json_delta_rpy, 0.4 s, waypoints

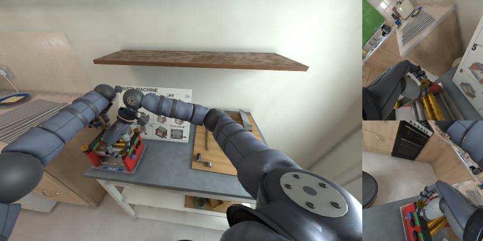R 504 -16 141, 0 0 -100, -9 100 0, 18, tips 15 29 124, 24 62 126, 6 62 125, -9 41 63, -21 39 57. L 711 23 141, 0 0 -100, -70 -71 0, 18, tips 15 -29 124, 24 -63 125, 6 -63 125, -10 -40 63, -21 -40 56. Base. Head -33 39. Camera 122 -48 546, 65 -43 -63, -55 -84 0

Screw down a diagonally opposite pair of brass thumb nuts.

{"right": {"position": {"x": 0.0, "y": 0.7, "z": 0.5}, "rotation": {"roll": -0.2, "pitch": -0.4, "yaw": -14.0}, "grip": 0.04, "thumb": {"thumb_x": 0.9, "thumb_y": 9.8, "thumb_z": -1.9}, "index": {"index_x": -1.0, "index_y": -5.0, "index_z": -2.0}, "middle": {"middle_x": 0.0, "middle_y": -2.0, "middle_z": -1.0}, "ring": {"ring_x": -1.0, "ring_y": 0.0, "ring_z": -4.0}, "little": {"little_x": 0.0, "little_y": 1.0, "little_z": -3.4}}, "left": {"position": {"x": -0.2, "y": 0.5, "z": 0.7}, "rotation": {"roll": 0.1, "pitch": 0.1, "yaw": -14.3}, "grip": 0.04, "thumb": {"thumb_x": 1.6, "thumb_y": -12.3, "thumb_z": -3.4}, "index": {"index_x": -1.1, "index_y": 6.0, "index_z": -1.8}, "middle": {"middle_x": -0.2, "middle_y": 4.7, "middle_z": -1.8}, "ring": {"ring_x": 0.1, "ring_y": 0.0, "ring_z": -4.0}, "little": {"little_x": 0.2, "little_y": 0.1, "little_z": -2.8}}, "base": {"forward": 0.0, "left": 0.0, "turn_left": -0.1}, "head": {"pan": 0.9, "tilt": 0.1}}
